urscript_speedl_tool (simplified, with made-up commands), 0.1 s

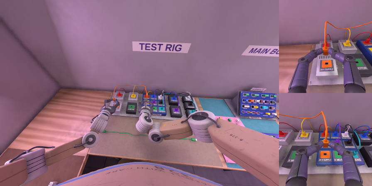R 50 548 401, 11 45 89, 99 -1 -12, 9, tips 0 -12 145, 0 13 146. L -190 548 419, 8 33 94, 100 1 -9, 10, tips 0 14 145, 0 -13 146. Base. Head 0 48. Camera 1489, 0 75 67, 100 0 0

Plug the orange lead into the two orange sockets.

right: speedl(in_tool([0.000, 0.000, 0.000, 0.00, 0.00, 0.00]), a=5)
right: rq_move(255)
right: set_thumb([0.000, -0.032, 0.021])
right: set_index([0.000, 0.040, 0.031])
left: speedl(in_tool([0.000, 0.000, 0.000, 0.00, 0.00, 0.00]), a=5)
left: rq_move(255)
left: set_thumb([0.000, 0.000, 0.000])
left: set_index([0.000, 0.000, 0.000])
set_base([0.000, 0.000, 0.00])
set_head([0.00, 0.00])
